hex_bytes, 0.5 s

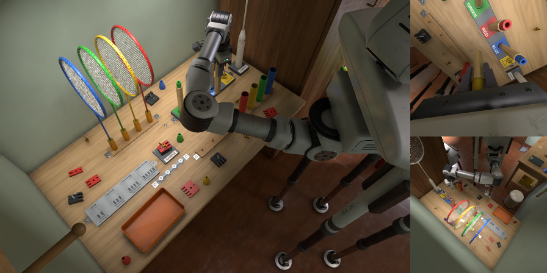R 54 845 817, 0 100 0, -40 0 92, 23. Base. Camera 1092, 0 85 52, 100 0 0

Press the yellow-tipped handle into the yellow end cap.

499C997BB800800800E30800800800
